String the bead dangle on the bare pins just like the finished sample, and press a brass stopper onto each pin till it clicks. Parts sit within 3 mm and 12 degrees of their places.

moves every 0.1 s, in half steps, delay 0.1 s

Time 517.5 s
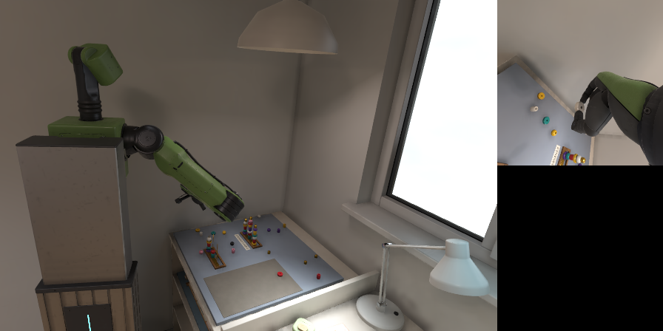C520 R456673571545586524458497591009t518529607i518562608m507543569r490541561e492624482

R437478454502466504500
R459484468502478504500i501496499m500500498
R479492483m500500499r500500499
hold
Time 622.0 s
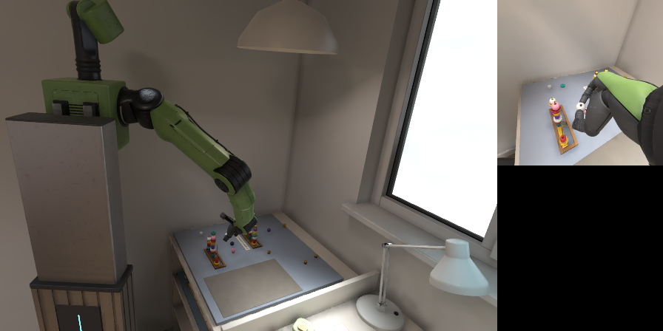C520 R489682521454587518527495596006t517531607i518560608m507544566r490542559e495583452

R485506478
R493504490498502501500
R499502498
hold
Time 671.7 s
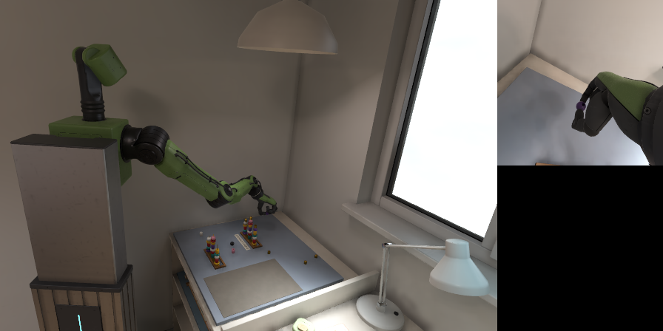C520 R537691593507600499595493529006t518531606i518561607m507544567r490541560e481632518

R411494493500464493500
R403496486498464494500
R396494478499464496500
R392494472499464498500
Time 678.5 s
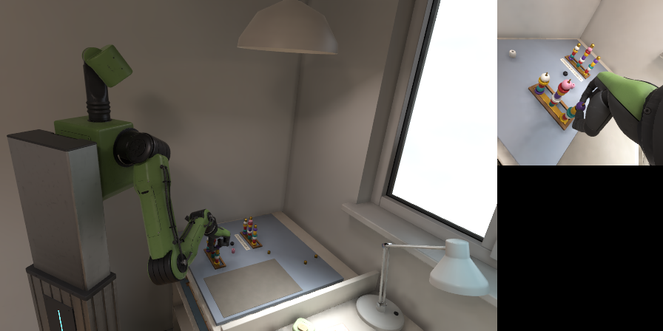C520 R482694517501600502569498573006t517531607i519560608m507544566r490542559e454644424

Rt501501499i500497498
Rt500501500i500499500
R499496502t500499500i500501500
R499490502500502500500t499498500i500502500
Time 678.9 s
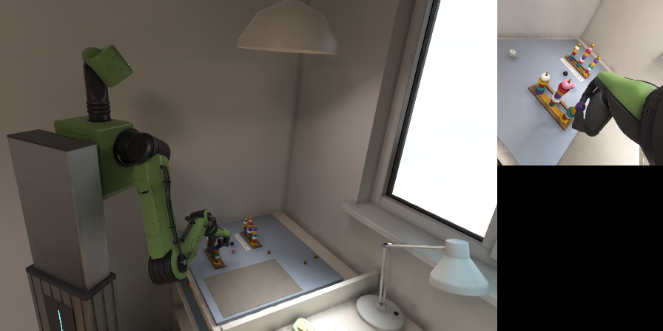C520 R482694517501600502569498573006t517531607i518561608m507544566r490542559e454644424

R500474500500504500500t500496501i500503500
R504458500500508500500t500495500i500504500
R529460514500508496500t500497500i499505500m500500504r500499503
R559476530499510490500t500499499m500500506r500499505
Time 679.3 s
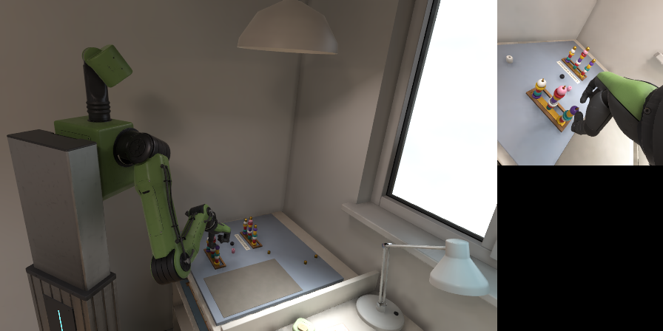C520 R483688517502600502572497570013t517526607i518565608m507544566r490542559e456643424

R583502541499512490500m500500506r500499505
R593524544500516493500m500500504r500499504
R595536544500518496500
R597538542499518497500
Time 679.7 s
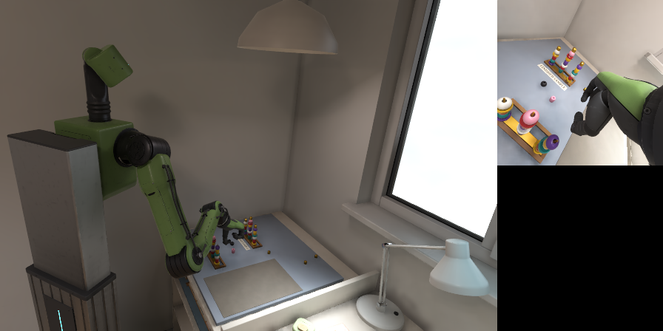C520 R500690526507600501578493563015t517526606i517568608m507544573r490541565e464645434

R597540542500520500500m500500501r500500501
R594542542502520501500
R590542540501520503500
R585542537501520503500
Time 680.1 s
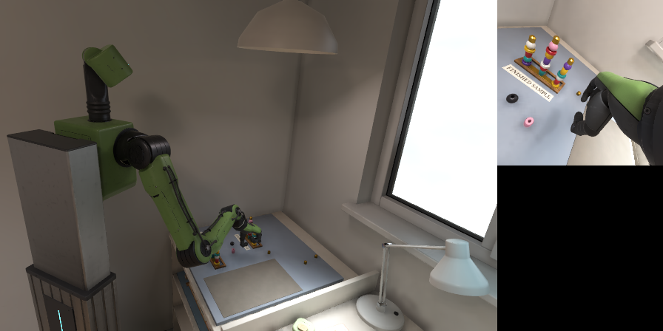C520 R519699535507600500586494551015t517526606i517568608m507544574r490540566e468649450

R579538533501518506500
R569534529502516504500
R553524521502512504500
R535516512501508503500
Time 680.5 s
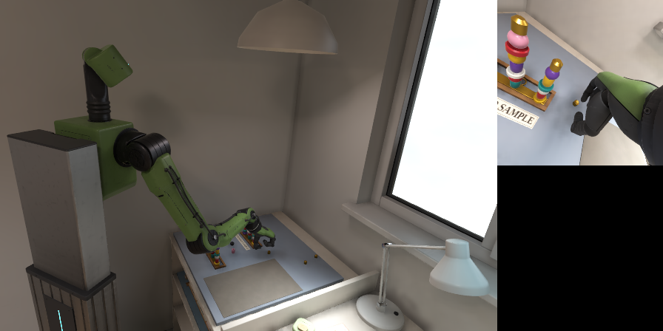C520 R534707542503600500592497540015t517526606i517568608m507544574r490540566e472648466

R518508505502504501500
R509504501
R506500499500502500500
R503498499
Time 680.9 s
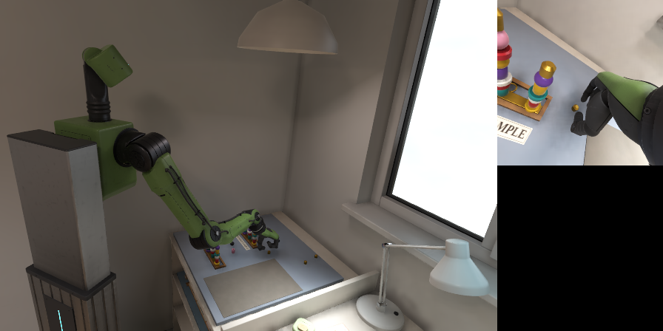C520 R538709543503600501593497538015t517526606i517568608m507544574r490540566e474647471

R500500500500500500500
hold
hold
hold
R503506502
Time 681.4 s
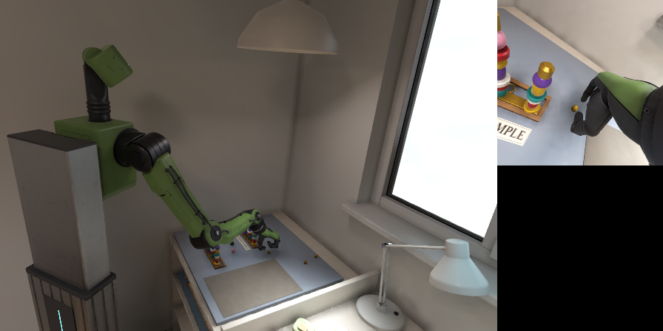C520 R538709543502600501593497537015t517526606i517568608m507544574r490540566e474647471

R508512505
R510520506500498500500
R508524505500496500500
R505526503500496500500
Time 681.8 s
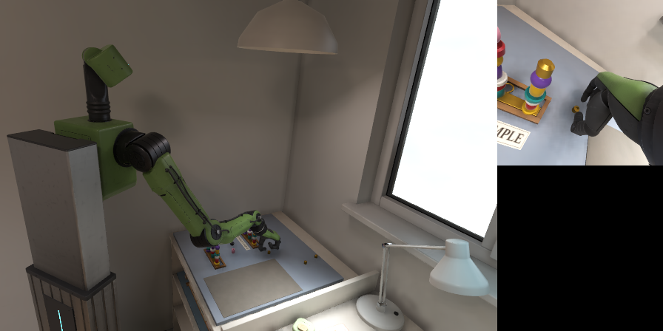C520 R539711544502600501593498538015t517526606i517568608m507544574r490540566e474647474

R503522499500496500500
R503514499
R502506501
R500502500
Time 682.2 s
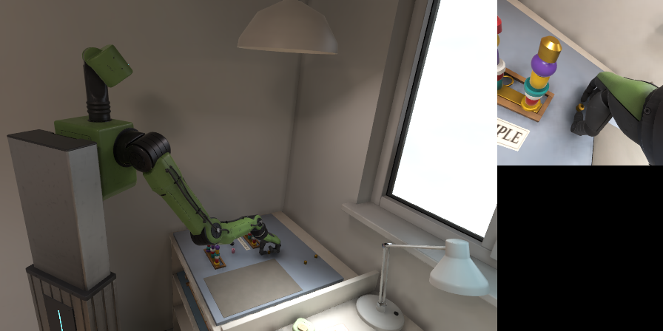C520 R540716544502600501592498540015t517526606i517568608m507544574r490540566e474647476

hold
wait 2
Rt500504500i500495500
Rt501505500i501495500
Ri501495500
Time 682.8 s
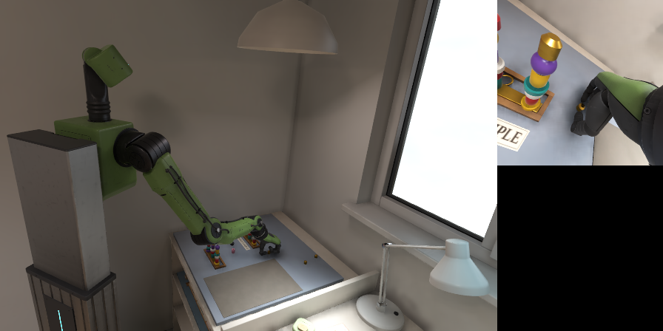C520 R540716544502600501592498540013t517527606i517567608m507544574r490540566e474647476

Ri501495500
Rt500501500i501495500
Rt499502500i500495500
Rt499503500i500495500
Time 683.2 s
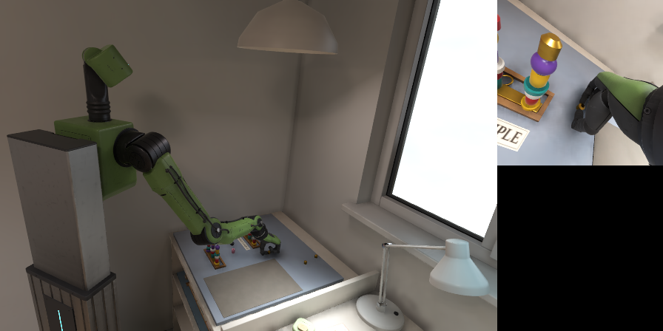C520 R540716544502600501592498540005t518531607i519560608m507544574r490540566e474647476

Rt500500499i500499499
Rt501501498i501497498m500500499r500500499
Rt501502498m500500497r500500497
R500496500t500503499
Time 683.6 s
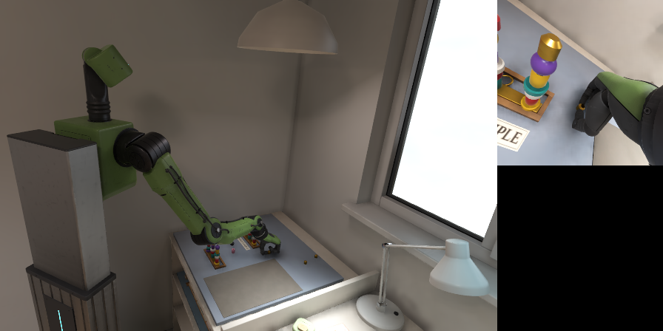C520 R540716544502600501592498540004t518532606i519558608m507544574r490540566e474647476

R499478502500502500500i500497499m500500497r500500497
R497458501501504498500m500500497r500500497
R479444499499498497500m500500497
R460440496496490495500m500500497r500501498
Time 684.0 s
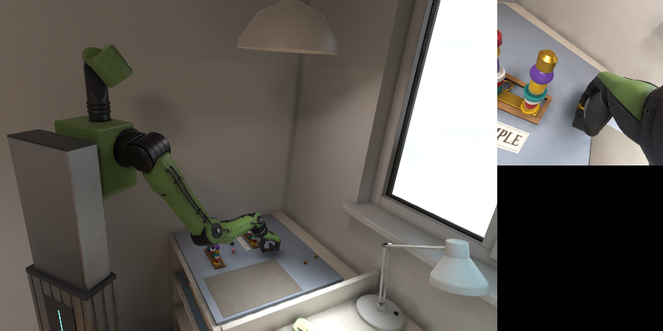C520 R540712544503600501592497539002t518533606i518558608m507544570r490540562e475647474

R441440496495482492500
R429444496495476492500
R415448496497474493500
R406448495496472495500
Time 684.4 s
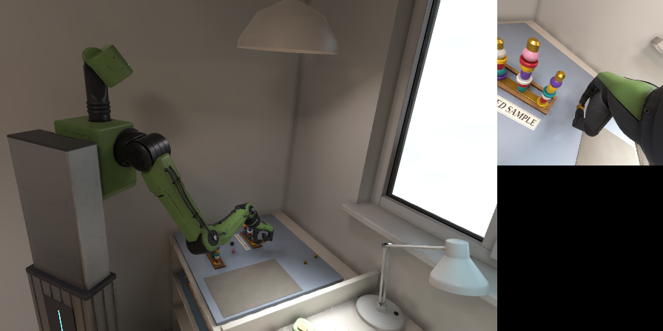C520 R529699543508600499587494549002t518533606i518558608m507544567r490541560e472649464

R399450495498472496500
R394452495499472497500
R392458496500472500500
R390462495502472501500
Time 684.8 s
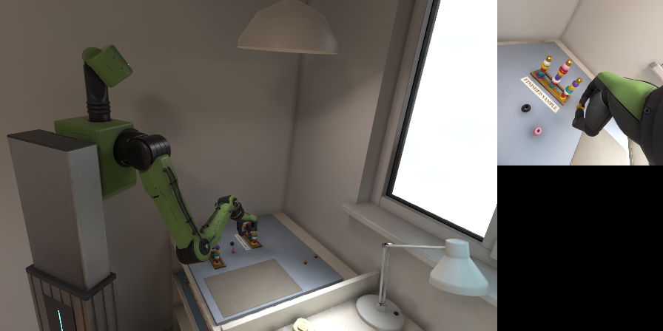C520 R510688541512599500575492565002t518533606i518558608m507544567r490541560e465651455

R389470496502474504500
R388478494503476507500
R390496495502478508500
R399514495500482512500
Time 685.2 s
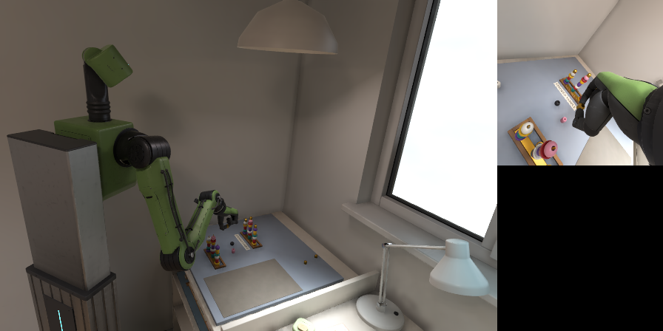C520 R488681540510599503562491578002t518533606i518558608m507544567r490541560e453655449

R428530497498488511500
R461534499497494508500
R486528500497498505500
R494518501
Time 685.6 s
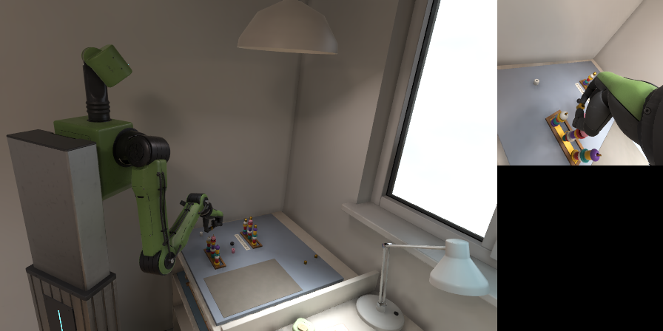C520 R472686539503600503554496584002t518533606i518558608m507544567r490541560e439657448

hold
hold
hold
hold
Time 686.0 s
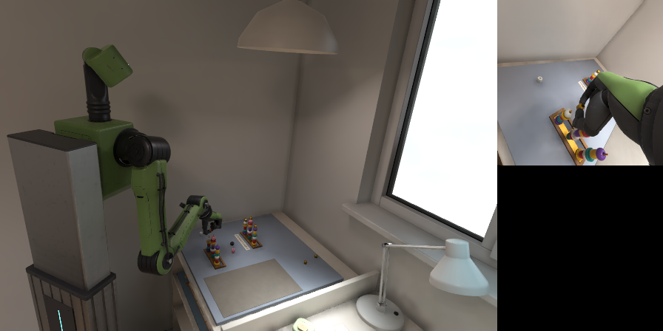C520 R472688539502600502554497584002t518533606i518558608m507544567r490541560e438657448

hold
hold
hold
R496508502504496498500
R493516503505494496500
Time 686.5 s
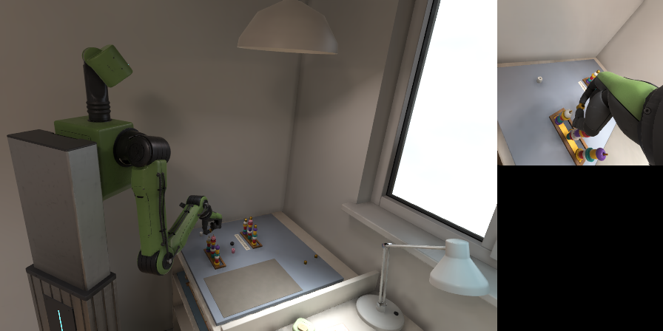C520 R472688539502600503554497584002t518533606i518558608m507544567r490541560e438657448

R493524503505494496500
R496526502504496498500i501496498m500500499r500500499
R497526501
R500522500500498500500
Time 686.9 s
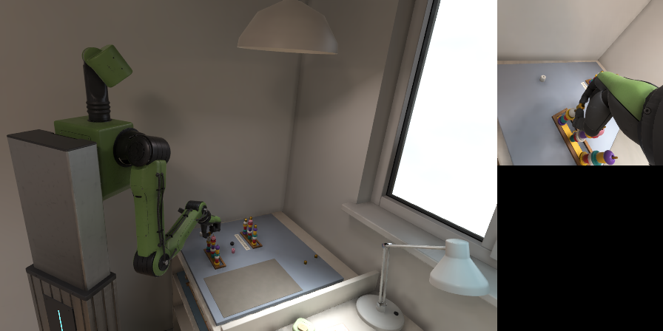C520 R471693540504600506551493586002t518533606i518558608m507544567r490541560e436657446

R500514500
hold
hold
hold
R500498500t500501500i500498499
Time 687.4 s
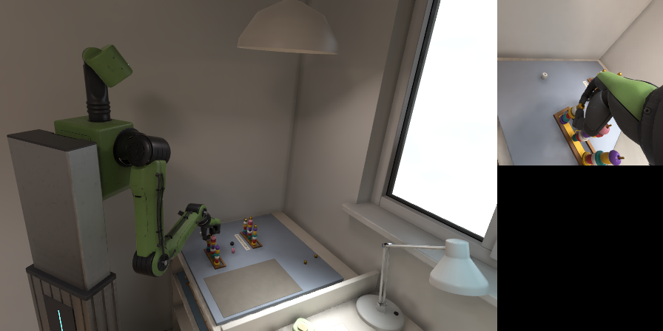C520 R471695540504600506550493586002t518533606i519558608m507544566r490541559e435657446

R500496500t499500500i500499500
Rt500498500i500502500
R500494500t500497501i500503500
R500486500t500496500i500504499
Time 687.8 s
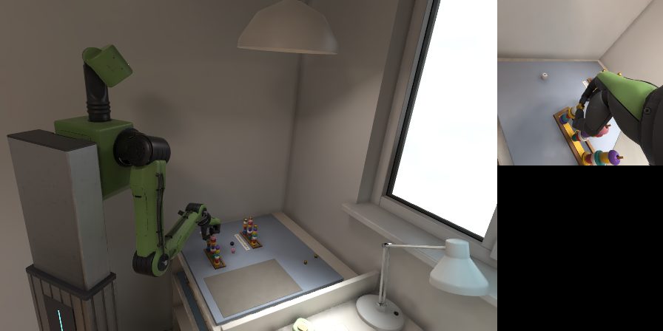C520 R471695540504600506550493586005t518532606i518559609m507544566r490541559e435657446

R500480500500502500500t500496500
R500484500501508506500t500499499i499504499m500500504r500499503
R500492500501514510500i499503500m500500506r500499505
R502494501500516512500t500501500m500500506r500499505
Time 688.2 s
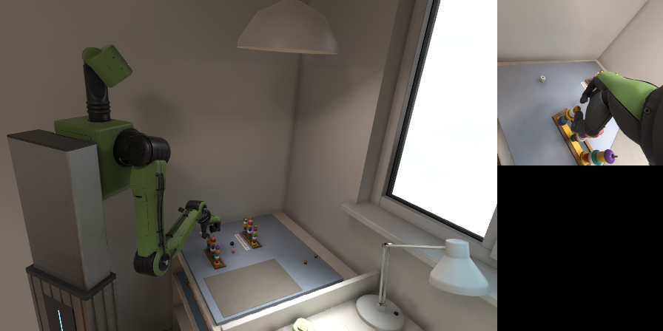C520 R471692540502600506554494584010t518529606i518564607m507543568r490541561e436657446

R502494501501514510500r500500504
R500496500500510507500m499500502
hold
R500500500
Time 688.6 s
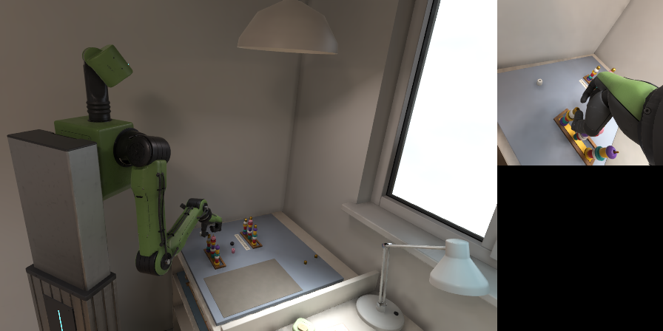C520 R471691540496600506561498579010t518529606i517565608m506543573r490540566e437657448

Rm500500501
Rt500504500i501496500
Rt500505500i501495500
Ri501495500
Ri500495500
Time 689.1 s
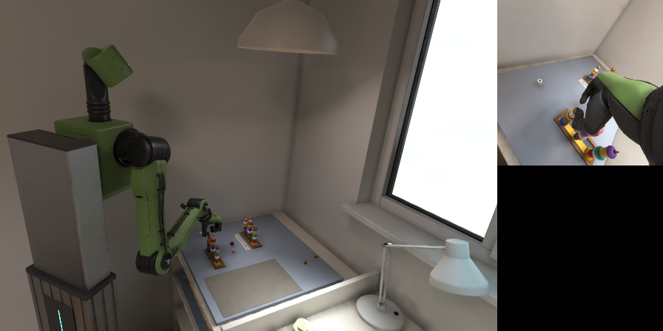C520 R471691540496600506561498579005t518533606i518561608m506543574r490540566e437657448

Rt500501500i500495500
Rt500501500i500495500
Rt500502500i501495500
Rt500503500i501495500
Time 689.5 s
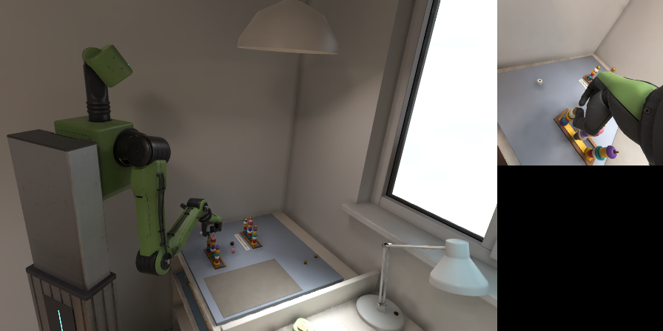C520 R471691540496600506561498579000t518535607i519556608m506543574r490540566e437657448

R500504500t500503500
R500510500t500503500
R498514499t500504500
R499514497t500504500
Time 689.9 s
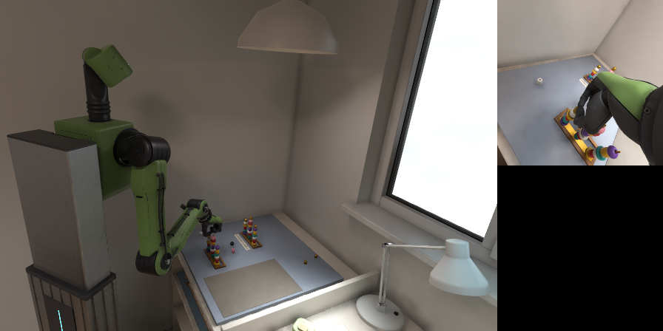C520 R471692540496600506561498579000t518538606i519552608m506543574r490540566e437657448

R500518496t500504500i500499500
R502524494t500499500
R503528492t500500499i500497499m500500499r500500499
R505530492497500501500t501503498i501495498m500500497r500500497
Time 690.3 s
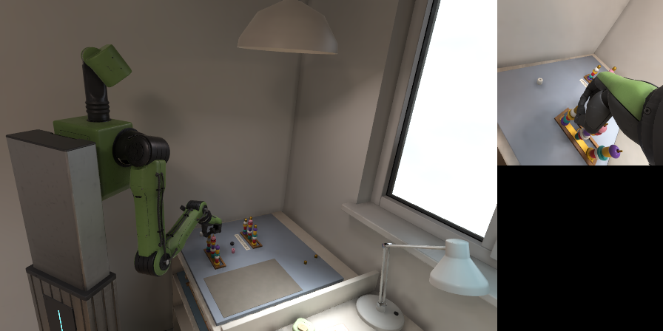C520 R471693540496600508561496579000t517540605i520552607m506543574r490540566e436657447

R504530490t501505499i501494498
R504530490m500500497r500500497
Rm500500497r500500497
Rm500500497
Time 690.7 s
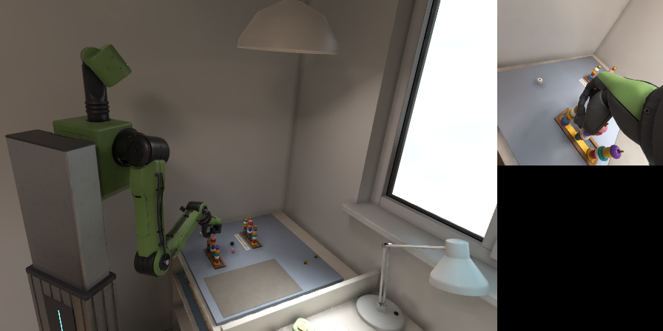C520 R471693540497600509561495579000t518540603i520551605m506543571r490541562e437657447

R502524494m500500497r500500497
R500516496
R501504498i500495499m500500497r500501497
R500494500
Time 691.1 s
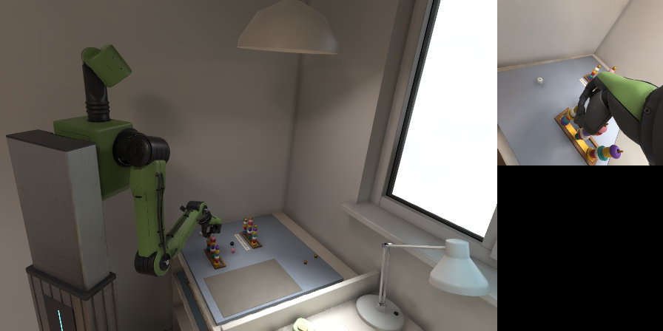C520 R471693540496600507561496579000t518540604i520551606m506543567r490541559e436657447

R499492502m500500497r500501498
Rm500501498r500501499
Ri501494497m500501498r500501499
Rr500501499
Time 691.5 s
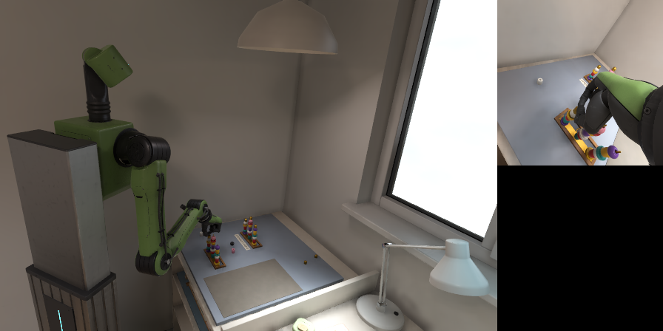C520 R471692540496600506561498579000t518540605i520551607m506544564r490542557e437657448

R500500500m500501499
Rt501506497
R500494500t501505498
R502472501501500498500t500500499i499500498m500499503r500499503
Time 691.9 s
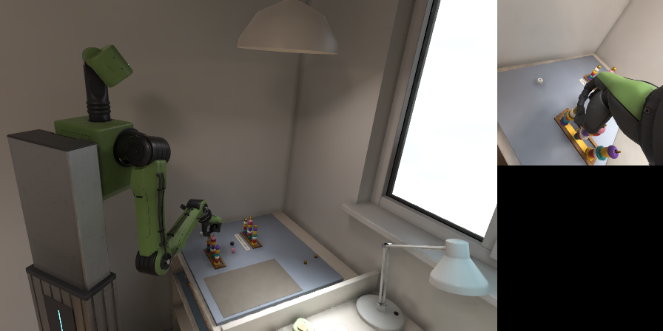C520 R471692540496600506561498579000t518540606i521551607m506545563r490543556e437657448

R510450504504502498500t500492501i498509500m500498507r500498508
R530438512506506494500t500487502i498516501m500500508r500499507
R555442521505510492500i498514501m500500506r500499506
R582470528502518494500i498508500m500500505r500499504
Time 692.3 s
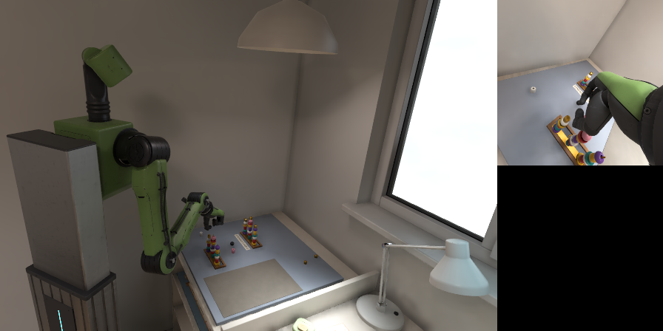C520 R475682541499600509563493577007t518531607i519562608m506544570r490541563e440657449

R600498530498524496500t500498499
R609516526496528500500
R610520520496530500500
R610522513496530500500
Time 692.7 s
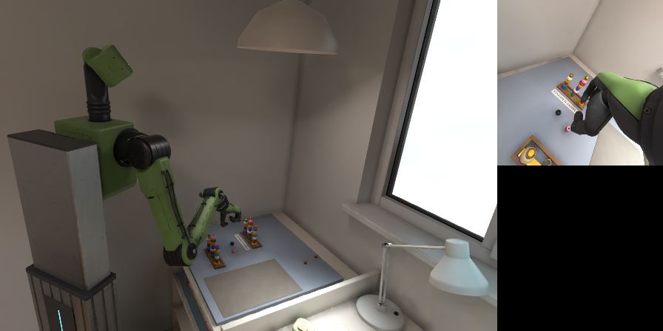C520 R495682547503600507575493565013t518527606i517567607m506544574r490540566e456655457

R611520508497530501500
R612516502497532501500
R613514498497534501500
R614510491500534500500
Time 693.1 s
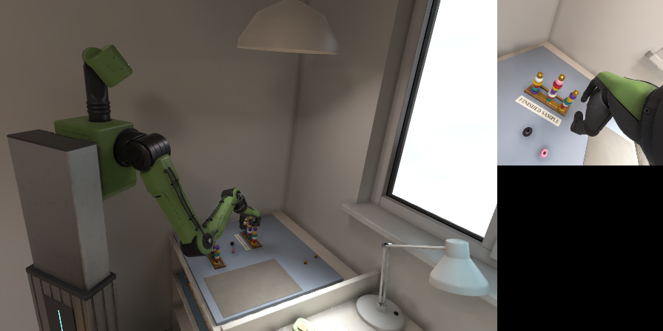C520 R518686549503600504588495547013t518527606i517567607m506544574r490540566e468651465

R613508486500536500500
R612504480502536501500
R610502475503536499500
R608500471504538500500
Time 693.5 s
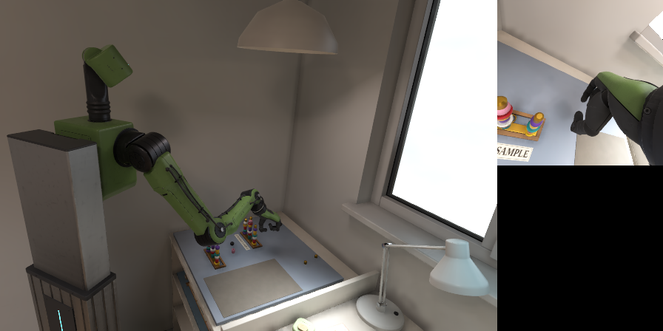C520 R541688546503600504597496522013t518527606i517567607m506544574r490540566e478645473

R604498466506538502500
R601494460507538500500
R595492454507536500500
R587492451508536498500
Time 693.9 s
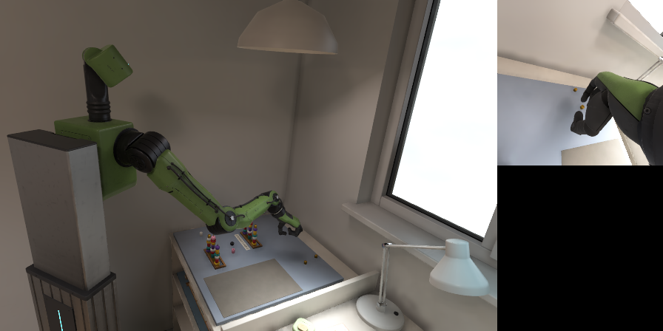C520 R562688540504600507600497495013t518527606i517567607m506544574r490540566e487637479

R576492451510532499500
R556494460508524498500
R537496471506516499500
R517498485503508499500
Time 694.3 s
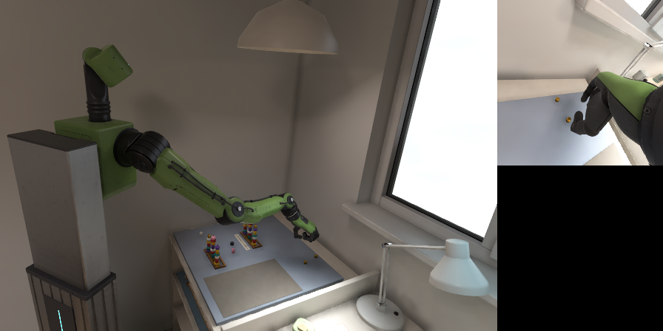C520 R577687531506599512597497475013t518527606i517567607m506544574r490540566e493629483

hold
hold
hold
hold
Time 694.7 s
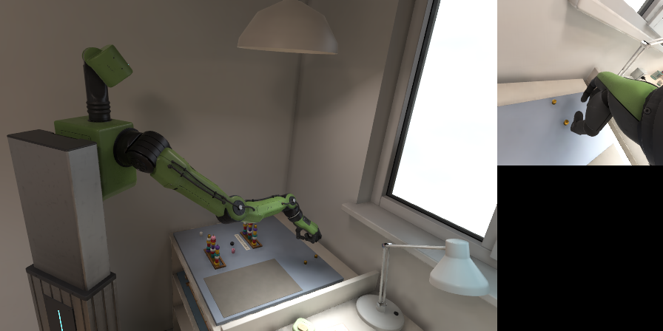C520 R578686530506599513596497472013t518527606i517567607m506544574r490540566e494628483

hold
R498504499
R498518499e500518500
R500536500e500534500
R499550502e499546502
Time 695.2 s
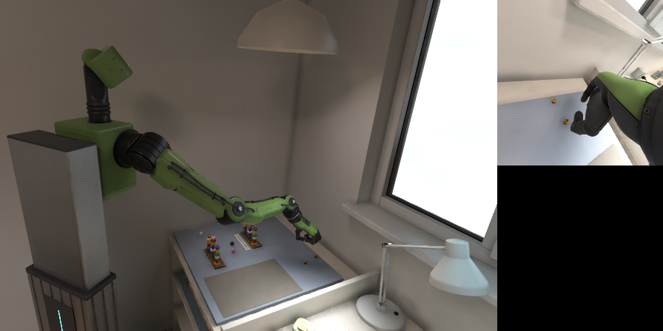C520 R578689530507599513596497472013t518527606i517567607m506544574r490540566e494629483

R501554503e500546504
R499552502e499546502
R499546502e500546500
R500544500e500546500
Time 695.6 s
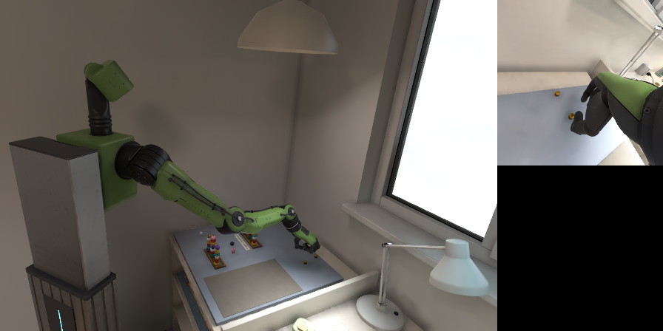C520 R578700530506599513596498473013t518527606i517567607m506544574r490540566e494639484

R500544500e500546500
R500538500e501546498
R500522500e500534496
R500508500e501516498
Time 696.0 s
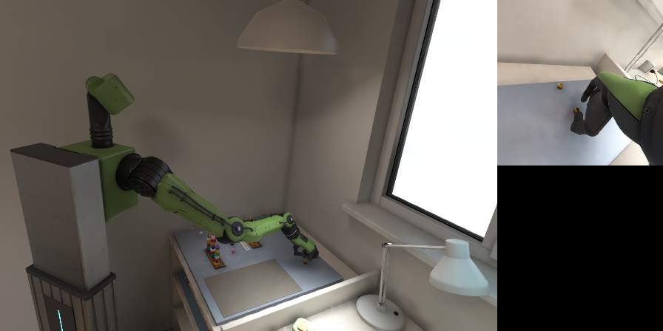C520 R578709530506599513596497472013t518527606i517567607m506544574r490540566e494649483

hold
hold
hold
hold
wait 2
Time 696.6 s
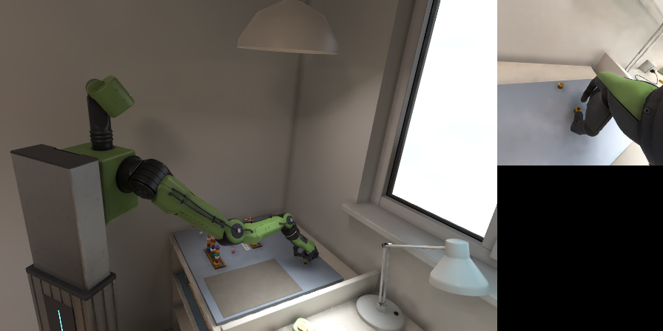C520 R578709530507599513596497472013t518527606i517567607m506544574r490540566e494651483

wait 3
R502506497
R505512496500498500500
R508518495500496500500
R508522495500494500500
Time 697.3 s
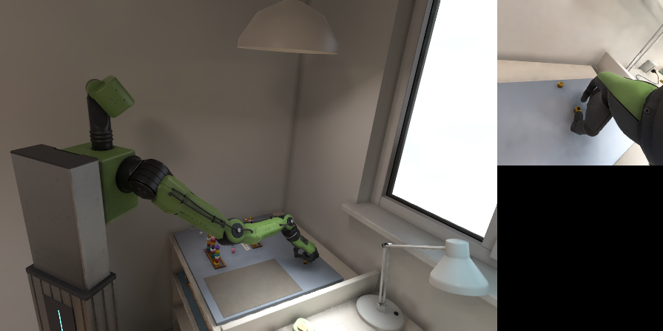C520 R579710530506599513596497473013t518527606i517567607m506544574r490540566e494651484

R504524498500494500500
R503522499500494500500
R500514500500496500500
R500506500
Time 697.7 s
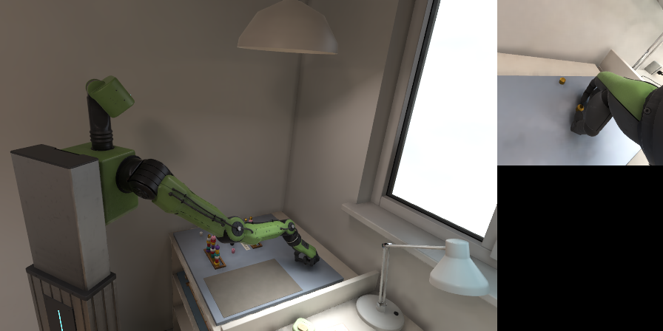C520 R580715529506599513597497477013t518527606i517567607m506544574r490540566e494650486

hold
hold
Rt500504500i501496500
Rt500505500i501495500
hold
